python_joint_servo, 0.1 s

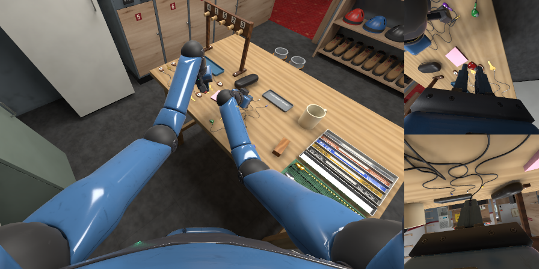R joints -12 34 67 -51 -72 64, 744 -242 59, 56 -63 -54, 75 66 0, 4. L joints -18 53 62 5 -96 20, 728 -16 140, 29 -19 -94, 3 98 -19, 20. Torso joints 621. Camera 102 -1 686, 56 -1 -83, -1 -100 0
right.servo_j([-0.210, 0.592, 1.171, -0.882, -1.264, 1.121])
right.gripper.move(0.004)
left.servo_j([-0.315, 0.925, 1.090, 0.089, -1.676, 0.342])
left.gripper.move(0.020)
torso.move(0.621)

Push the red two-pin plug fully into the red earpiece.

right.servo_j([-0.265, 0.407, 1.461, -0.881, -1.150, 0.964])
right.gripper.move(0.000)
left.servo_j([-0.337, 1.005, 1.007, 0.050, -1.647, 0.392])
left.gripper.move(0.000)
